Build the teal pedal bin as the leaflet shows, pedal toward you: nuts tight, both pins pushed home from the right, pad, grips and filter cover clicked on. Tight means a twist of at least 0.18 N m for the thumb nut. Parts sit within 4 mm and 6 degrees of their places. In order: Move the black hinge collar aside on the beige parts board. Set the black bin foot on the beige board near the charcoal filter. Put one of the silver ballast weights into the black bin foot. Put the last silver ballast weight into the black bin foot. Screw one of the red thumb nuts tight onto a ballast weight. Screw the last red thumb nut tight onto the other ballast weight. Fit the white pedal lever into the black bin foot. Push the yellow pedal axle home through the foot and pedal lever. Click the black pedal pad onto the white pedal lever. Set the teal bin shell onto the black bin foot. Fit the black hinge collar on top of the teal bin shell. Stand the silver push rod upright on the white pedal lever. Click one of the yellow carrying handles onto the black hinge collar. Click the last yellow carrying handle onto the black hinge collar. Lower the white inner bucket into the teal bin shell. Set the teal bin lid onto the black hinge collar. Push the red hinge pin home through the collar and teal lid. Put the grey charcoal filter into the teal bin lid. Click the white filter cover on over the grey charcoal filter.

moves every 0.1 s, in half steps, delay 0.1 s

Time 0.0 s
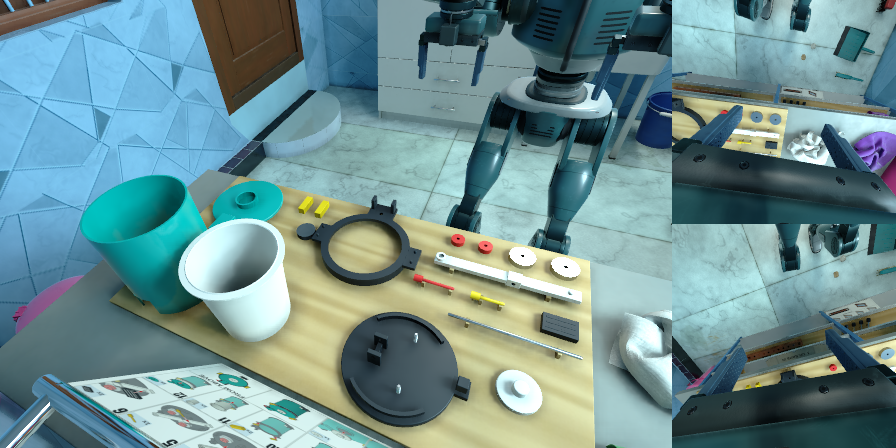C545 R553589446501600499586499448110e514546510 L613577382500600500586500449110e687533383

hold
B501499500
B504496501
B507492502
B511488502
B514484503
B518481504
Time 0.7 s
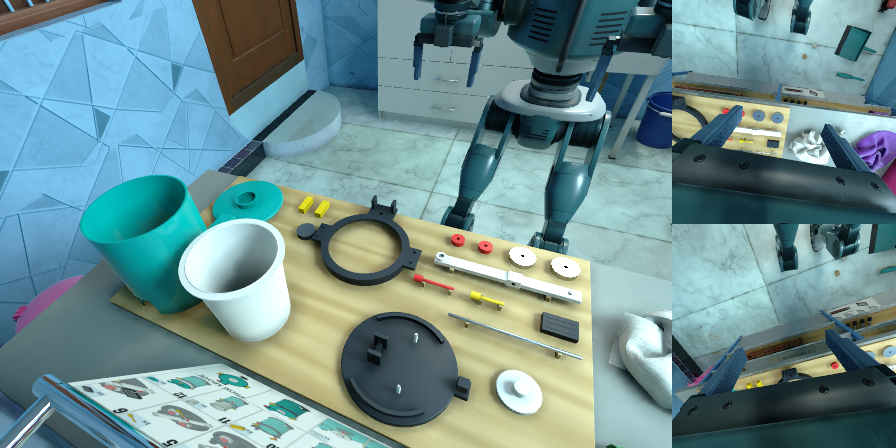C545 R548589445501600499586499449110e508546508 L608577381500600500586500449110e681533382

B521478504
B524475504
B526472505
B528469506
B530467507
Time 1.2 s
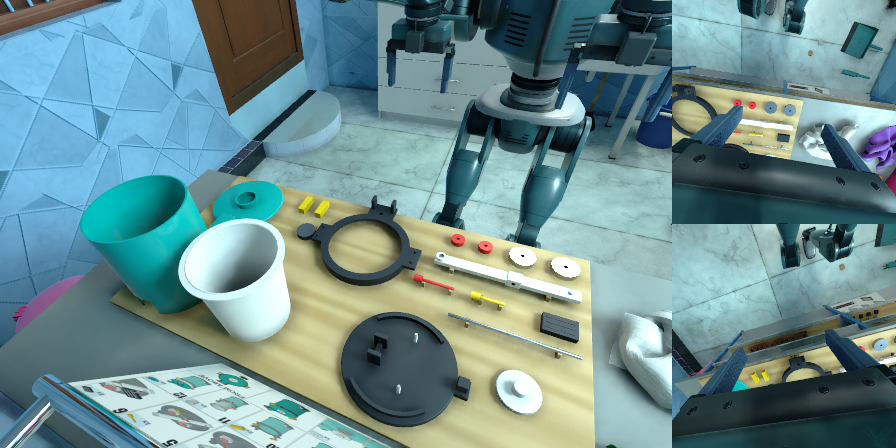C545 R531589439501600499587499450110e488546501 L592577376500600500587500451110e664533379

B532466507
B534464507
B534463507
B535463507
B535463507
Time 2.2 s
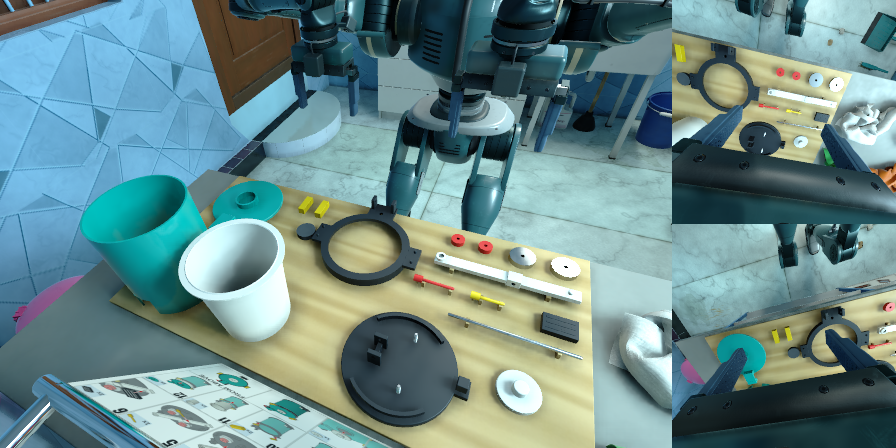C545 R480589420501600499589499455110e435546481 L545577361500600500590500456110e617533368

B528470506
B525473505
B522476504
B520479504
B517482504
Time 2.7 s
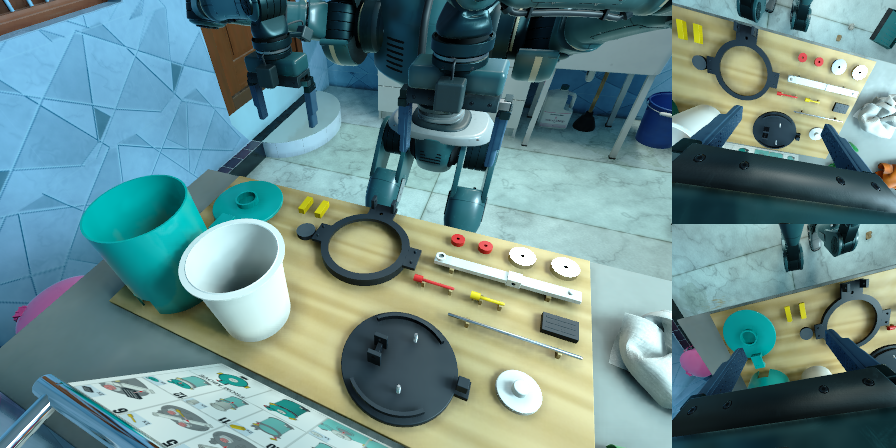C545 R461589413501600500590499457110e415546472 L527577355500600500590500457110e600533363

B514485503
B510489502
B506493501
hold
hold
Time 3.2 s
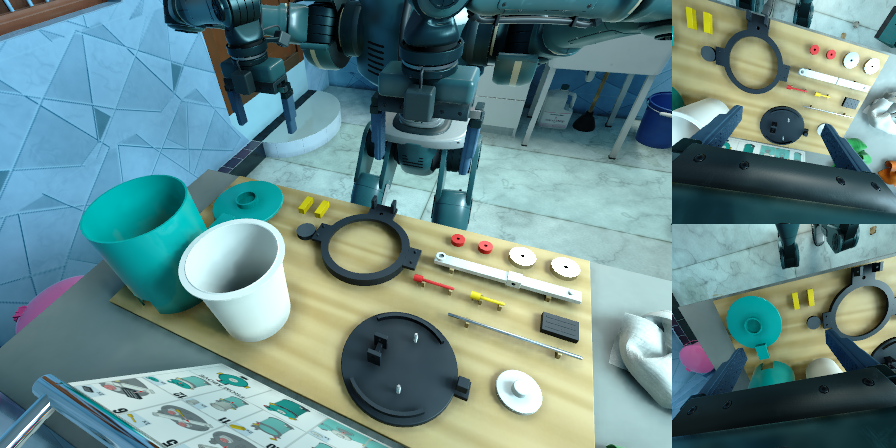C545 R454589409501600500590499457110e408546469 L520577352500600500591500458110e593533361

hold
hold
hold
E503505
E515521
E528539
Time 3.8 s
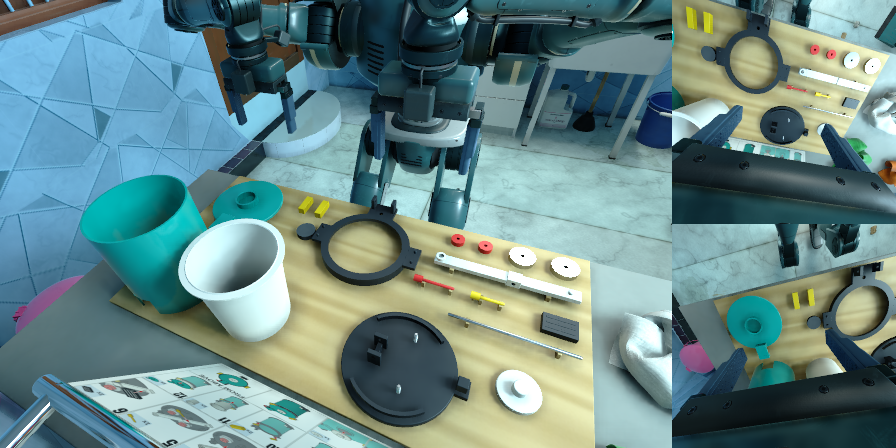C545 R454589410501600499590499457110e409546469 L520577352500600500591500458110e594533361

E533546
E524534
hold
hold
hold
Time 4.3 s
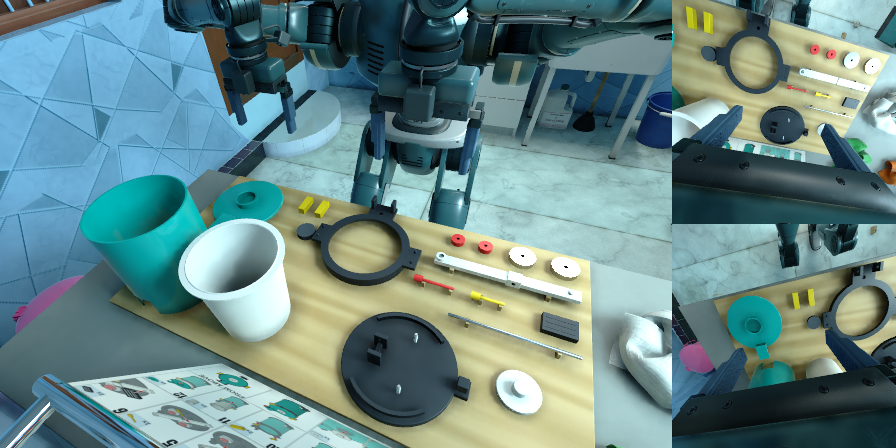C545 R454589410501600500590499457110e409546469 L520577352500600500591500458110e594533361

hold
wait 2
R515518480502506499482 L493522486500494500482
R532540456502518499465 L485544469500482500465
R545556436505542497500 L478566455500460500500
R551564426508564494460 L475576448500438500460
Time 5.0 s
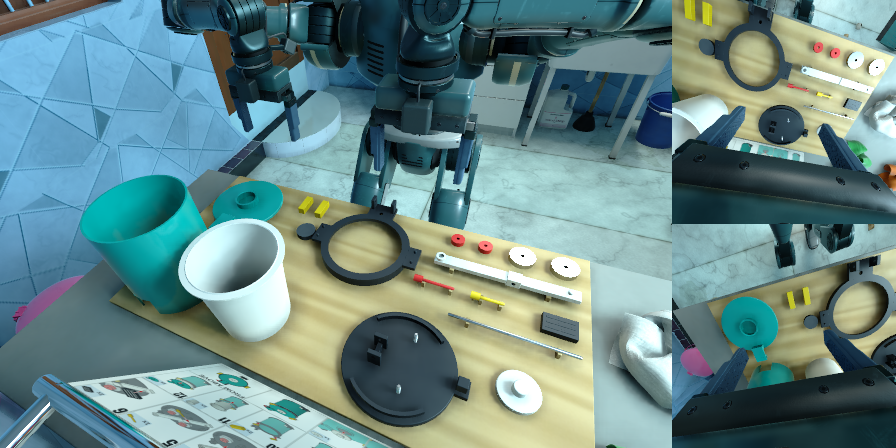C545 R459595403502600501585499448097e411546458 L518584348500600500595500468094e591537359

R556568422507572492465e531510412 L474578446500428500500
R557570419505576491460e535514416 L474578446500426500500
R557568419504578489465e535522425 L473576444498424501500
R556568418503578488471 L473576444498424501500
R556568418501578488500 L473576444498426501500
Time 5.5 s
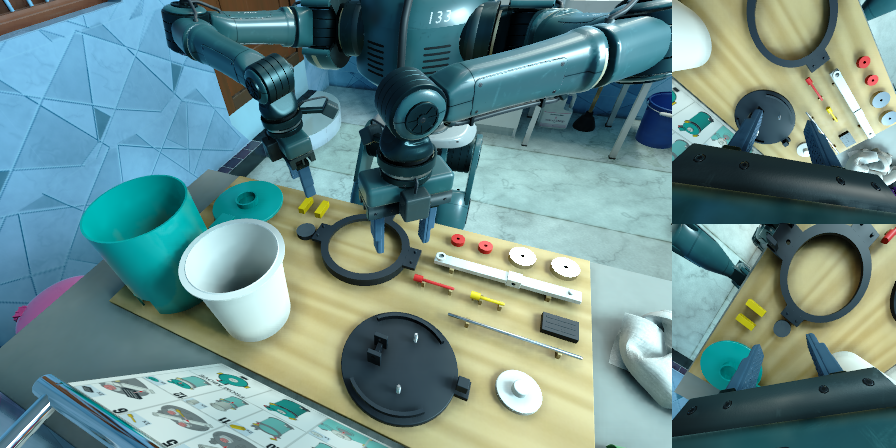C545 R475614382513599504532500405052e421552436 L511605333500600501593499536058e580547357

R555568416499578489500 L473578444498424501500
R551568413497576488500 L471578445498426501500
R547566413495572489500 L474576446500432500500
R538558422495550494500 L477566453500452500500
R526544439496526497500 L483550464498474501500
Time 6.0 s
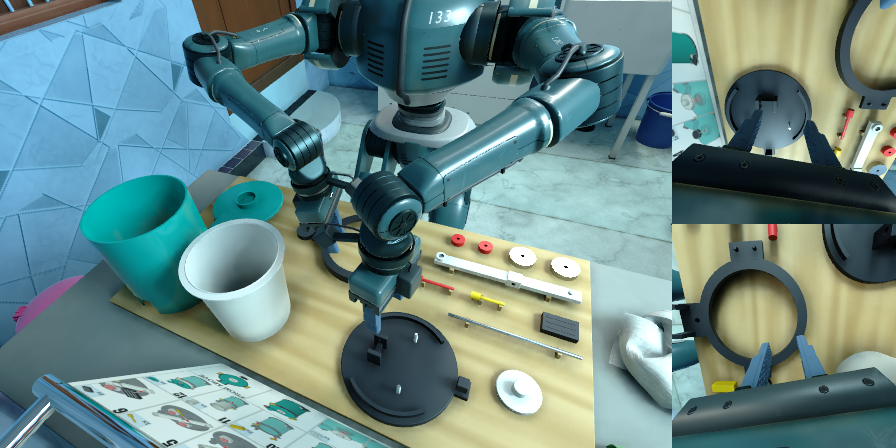C545 R489632359522597492464501407036e434563420 L504626317501600501550499587058e564561358

R512522465496512497500 L490526480498490501500
R503506488497504499500 L497508495498498501500
L498500501
hold
R498502501
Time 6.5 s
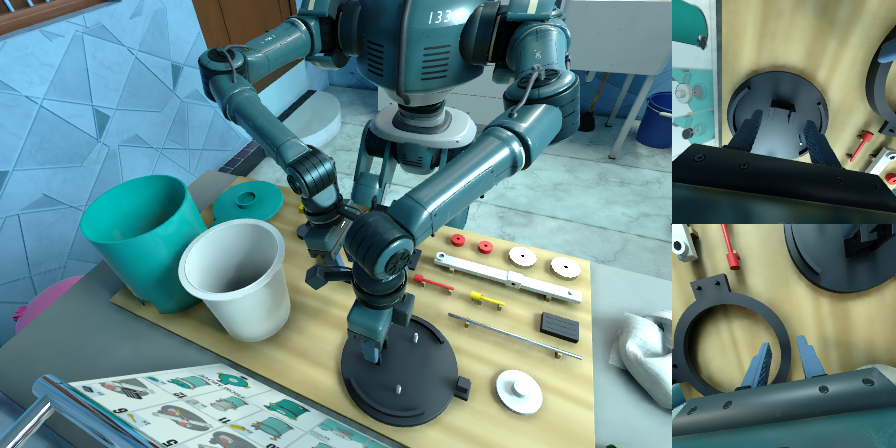C545 R492637352522597489456500410036e437565418 L502632314500600500543500590058e560564359

R498510501 L496506497
R500520500499500498500 L496516495
R502530499 L496526497
R500534500 L497530499
R500524500 L500532500
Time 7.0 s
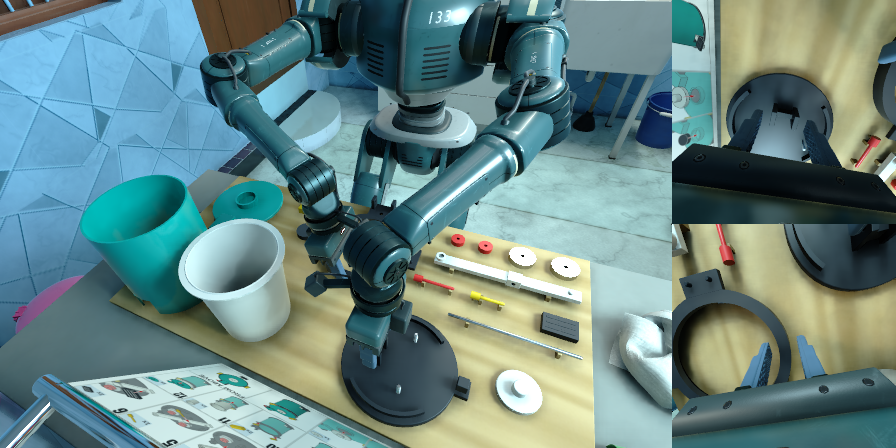C545 R492643352523597489456500410036e437568418 L501636313500600500543500590058e558567360

R500512500500500500464e502498499 L500530500
R500504500 L500522500
L500512500
L500504500
hold
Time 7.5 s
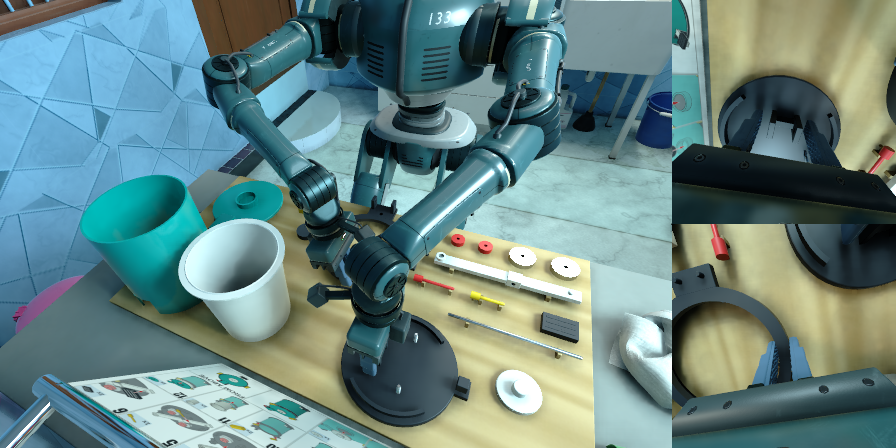C545 R492644352523597489456500410016e438568417 L501642313500600500543500590058e557570360

L500500500501500502460
L500500500501500502460
L500500500500500500460
L500500500500500500460
L500500500500500500460
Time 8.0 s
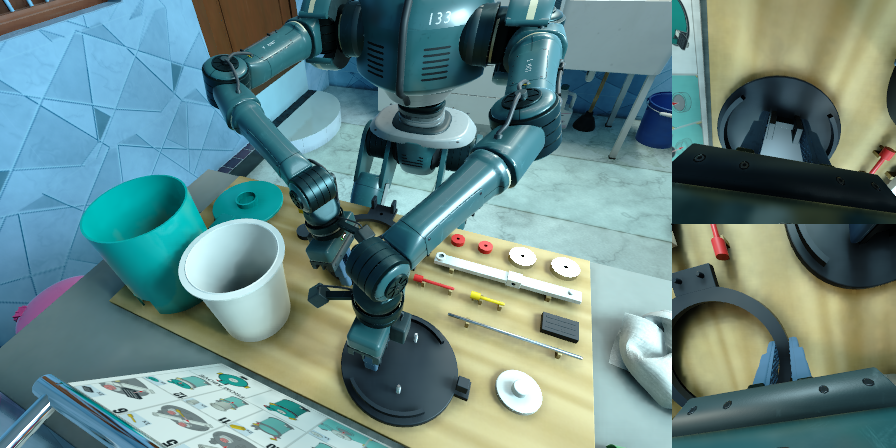C545 R492644352523597489456500410016e438568417 L501642313499600500543500590038e557570360

hold
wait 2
R500482500
R498462505500502500500
R488450526500506500500
R473450551502510499500 L500496500
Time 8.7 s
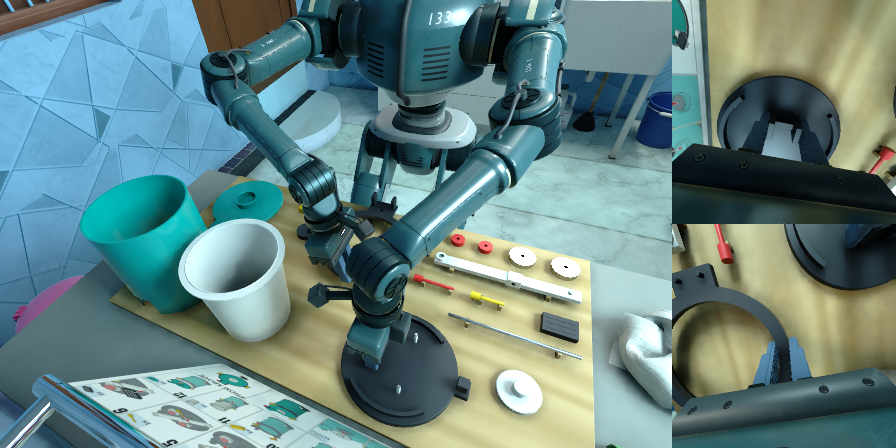C545 R491639354522597488455499411016e435564420 L501642313499600500543500590038e557570360

R453460565502516499500 L501478502
R436472571502520499500 L499456507500504500500e513462494
R421482567502522499500 L498442532499520498500e529446491
R413490560502524499500 L496442562499540498500
R407496551502526499500 L497458577500554500500
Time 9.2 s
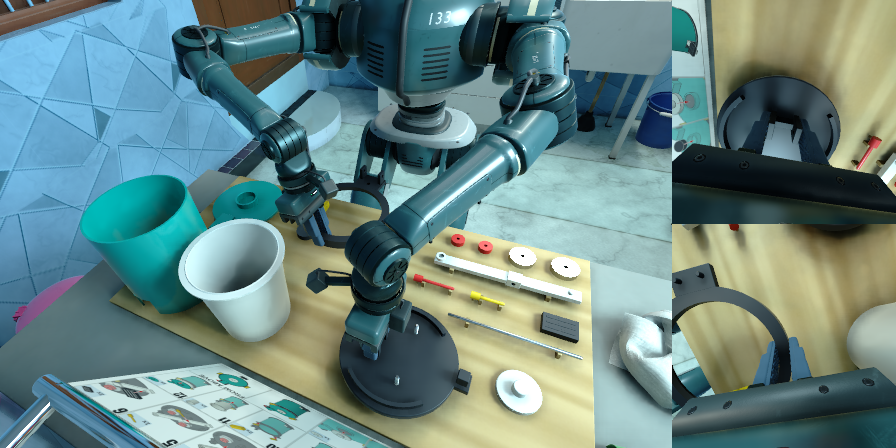C545 R475630370520597484440500420016e418557439 L501633318499600500553500585038e564561358

R405496546502526499500 L498476583500564500500
R404496544502524499500 L496490589499568498500
R404496544501524502500 L496494589499566498500
R404494544501522502500e478496579 L496498589500566500500
R406494541502520499500e484498572 L495502587500568500500
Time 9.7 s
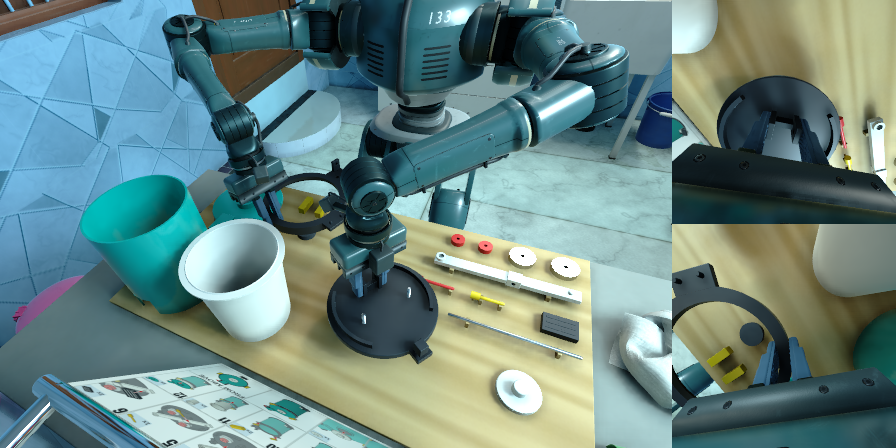C545 R448629383516597480423500436016e408558462 L500629341500600500592500539038e572556356

R421494534502514499500e488506559 L495506587500568500500
R441496526500506500500e493504546 L497506586500566500500
R468500516500502500500e497502526 L500514587499566498500
L501516586499562498500
L502518579500546500500
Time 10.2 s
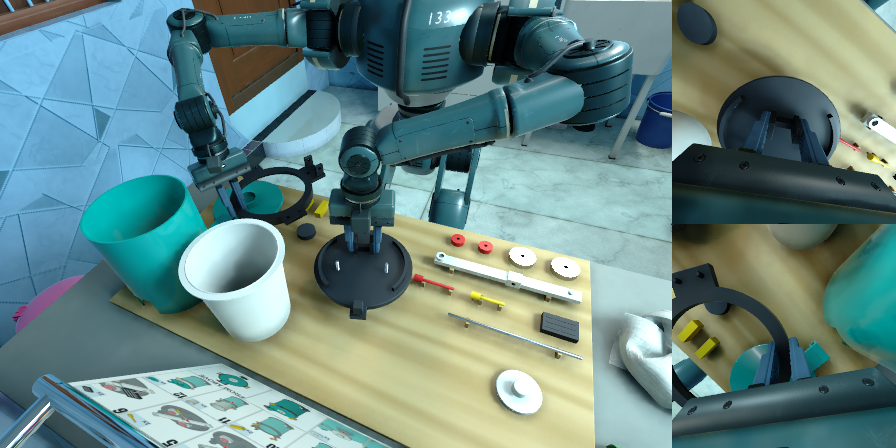C545 R431628390514597479418500443016e406559473 L499632365500600500597500475038e569555357

R502498499 L503516565500526500500
L503510539500512500500
L502502513
hold
hold
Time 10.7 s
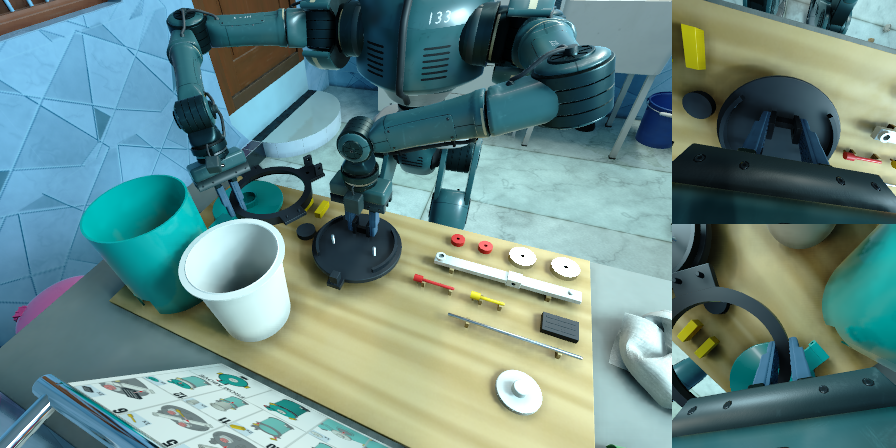C545 R431628389514597479418500443016e406559472 L499636377500600501590500457038e567557357

L501506497498500501500
L501518497
R500500500 L501522497
L499518498e492506502
L499512498e498498501
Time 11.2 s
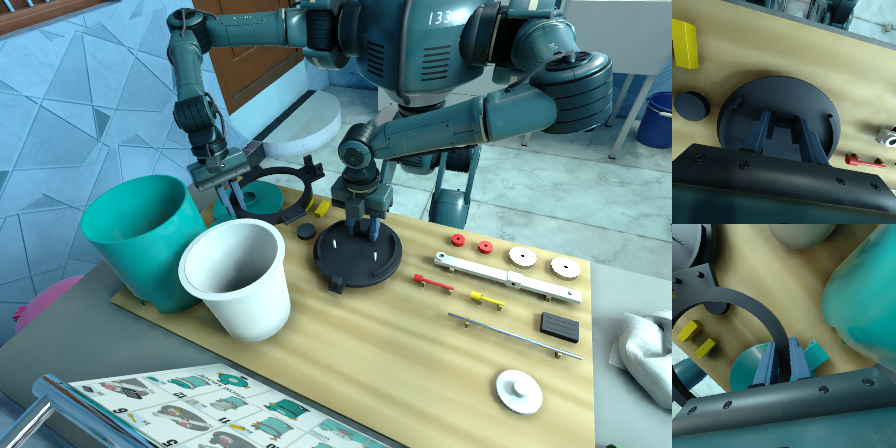C545 R431628389514597479418500443016e406558472 L500640376500600501590500457038e567559357

L500506500
L500502500498500501500
L500500500
hold
L500500500
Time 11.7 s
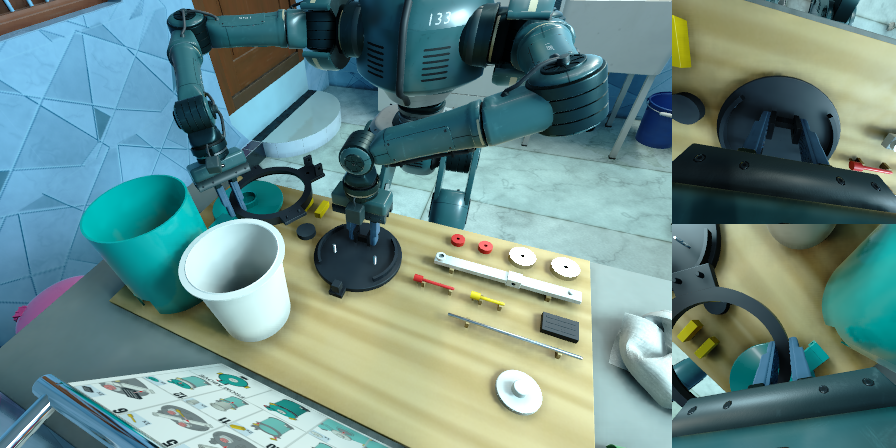C545 R431628389514597479418500443016e406559472 L500642376500600500590500457038e566559357

hold
hold
L500498500499500503509
hold
L500500500500500500516
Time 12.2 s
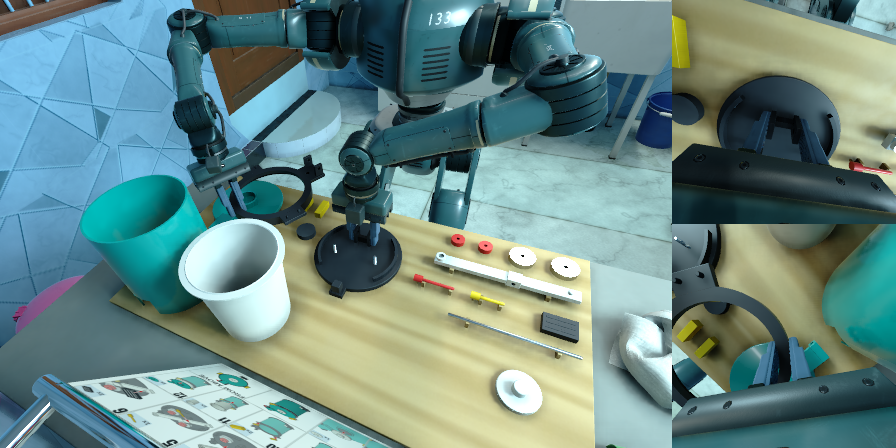C545 R431628389514597479418500443016e406559472 L500642376500600500591500457038e566559357

hold
hold
hold
L500490500
L500472500
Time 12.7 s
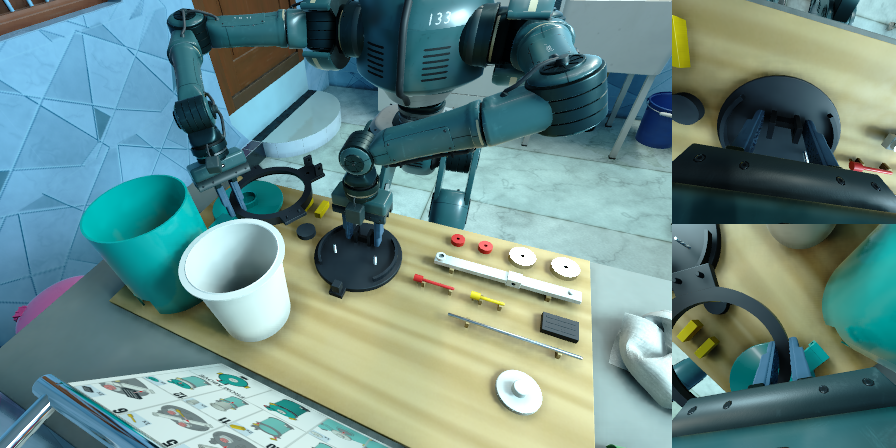C545 R431628389514597479418500443016e406559472 L500642376500600500590500457054e566559357

L502454499
L508446498
L528448493500496500500
L559456485500490500500
R515498490500502500500 L588470475500482500514
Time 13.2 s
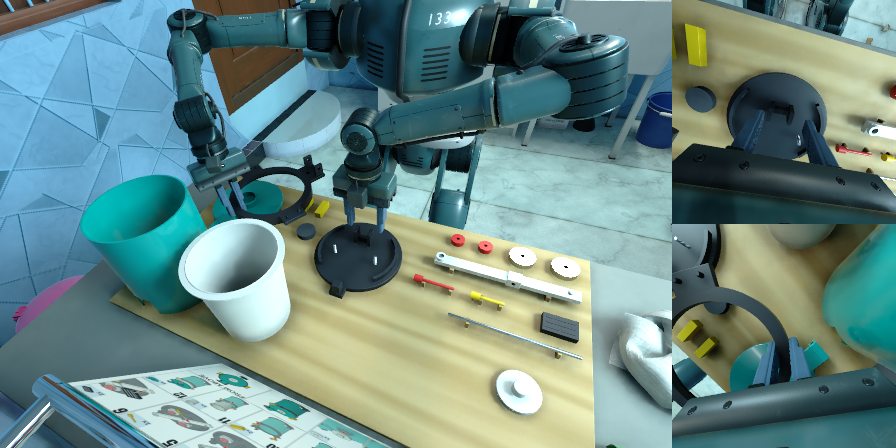C545 R431628389514597479418500443016e406559472 L504629375500600500591500459054e575551356

R539498475500508500500 L608488470500474500500e611484495
R563498456500518500500 L616504468500470500500e619492503
R579498442500532500500 L618512468502470499500e623504512
R586500434500544500500 L618514468502468499500e622510523
R587498431500548500500 L616516469499468498500
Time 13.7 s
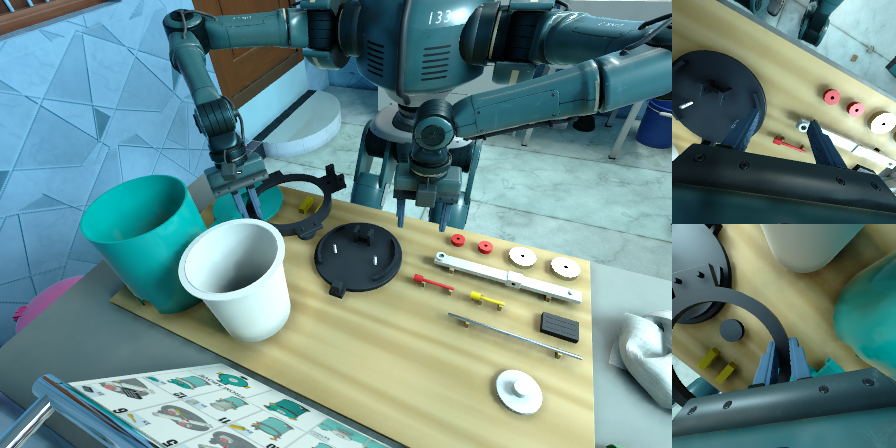C545 R447628379510597477409500459016e410556455 L534628368499600500599501484068e609550359

R584496430500548500500 L616518468499468498500
R584498430499548498500e558486399 L618518468499468498500
R582498427499550498500 L618516468499468498500
R578496422497550499500 L616516468500468500500
R571502417498548501500 L615520467500470500500
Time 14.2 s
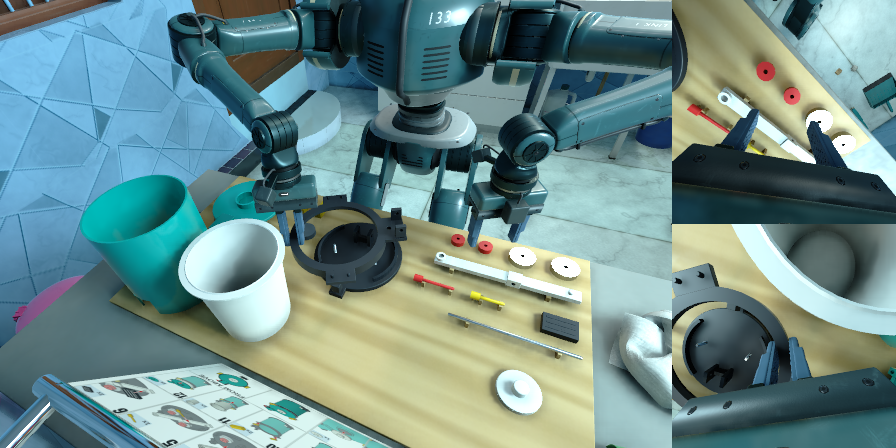C545 R470628359499597476400500505016e428554427 L567633359499600500599501515068e640558376

R561508410500548500500 L615522467499472498500
R552518406499542498500 L602524473501478497500
R543532400497530499500 L578524478501488497500
R531538407497518499500 L548518484499496498500
R523536422 L521508492
